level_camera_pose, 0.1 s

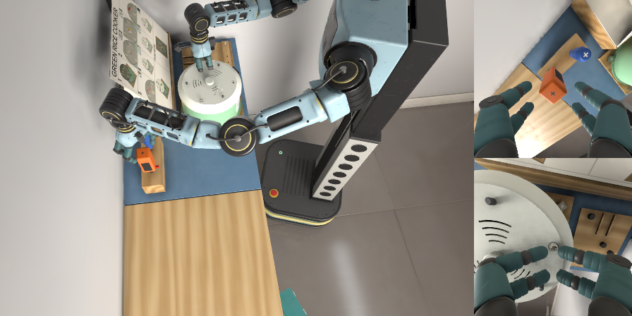R -108 1024 869, 0 100 0, -30 0 95, 11, tips 19 -14 109, 19 14 110, -19 12 108, -19 -12 108. L -277 936 477, 0 100 0, 61 0 79, 62, tips 19 39 131, 19 -39 131, -19 -39 131, -19 39 131. Base. Camera 1971, 2 90 43, 100 -2 0
R473756467500600500470500595011t500500500i500500500m500500500r500500500 L431734369500600500561500579062t500500500i500500500m500500500r500500500 B500500500

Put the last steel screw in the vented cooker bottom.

R473756467500600500470500595014t500499500i500502500m500503501r500498501 Lm500499500r500501500
